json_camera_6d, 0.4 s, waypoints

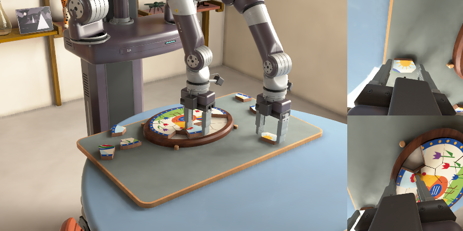R 72 36 1401, 0 90 43, -79 -26 56, 53. L 297 57 1402, 0 90 43, -63 -33 70, 70. Base. Camera 688, 0 -90 -43
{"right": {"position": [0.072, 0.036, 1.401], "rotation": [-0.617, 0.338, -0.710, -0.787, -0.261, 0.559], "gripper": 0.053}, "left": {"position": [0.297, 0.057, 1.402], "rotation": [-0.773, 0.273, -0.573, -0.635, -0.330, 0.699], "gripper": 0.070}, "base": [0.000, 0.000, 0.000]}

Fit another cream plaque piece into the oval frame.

{"right": {"position": [0.072, 0.037, 1.402], "rotation": [-0.617, 0.338, -0.710, -0.787, -0.261, 0.559], "gripper": 0.068}, "left": {"position": [0.297, 0.057, 1.402], "rotation": [-0.773, 0.273, -0.573, -0.635, -0.330, 0.699], "gripper": 0.051}, "base": [0.000, 0.000, 0.000]}
